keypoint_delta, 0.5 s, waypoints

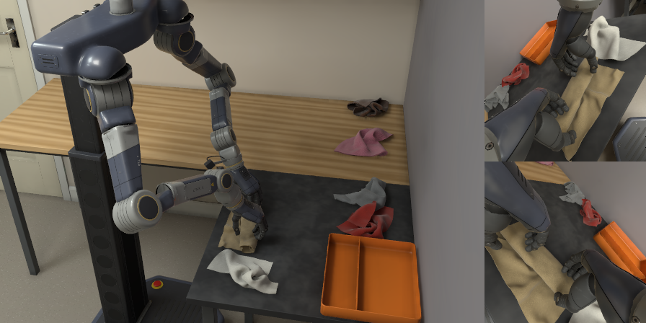R -1 1093 1316, -13 99 2, 97 13 20, 40, tips 15 19 124, 21 74 125, 4 74 125, -13 75 122, -28 77 109. L -17 1094 1442, -13 99 3, -80 -12 59, 39, tips 15 -20 124, 21 -74 125, 4 -74 125, -12 -75 122, -28 -77 109. Base. Camera 1129, -1 54 84, 100 1 0

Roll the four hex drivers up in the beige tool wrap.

R480500505496500499505502501t500500500i500501501m500500500r500500500l500500500 L493500502t500500500i501500500m500500500r500500500l500500500 B500500500
